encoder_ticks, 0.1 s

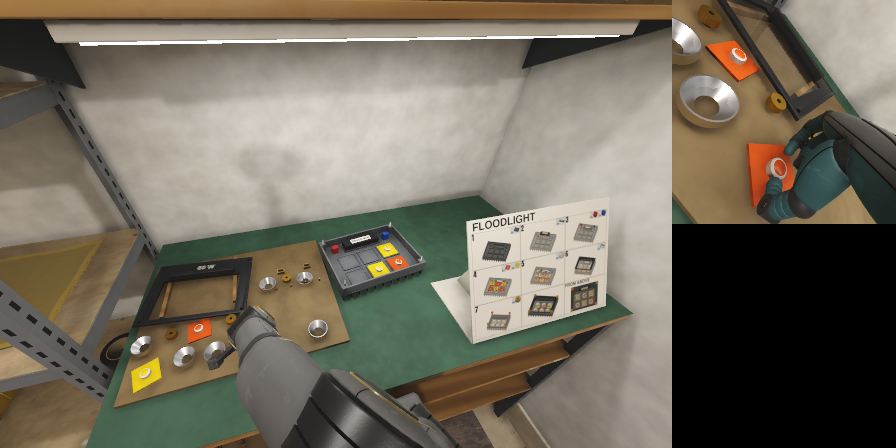R joints -111 22 -76 131 4 12 31, 391 219 19, 0 0 -100, 99 12 0, 17, tips 13 18 91, 14 60 92, 5 37 62. Torso joints 494. Base. Camera 21 133 619, 75 -25 -62, -31 -95 0
783,2298,1185,3537,2098,2185,2403,17,13,18,91,14,60,92,5,37,62,494,0,0,2048

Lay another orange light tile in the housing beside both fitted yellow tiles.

814,2305,1218,3540,2105,2168,2401,14,14,19,91,15,55,92,5,37,62,494,0,0,2048
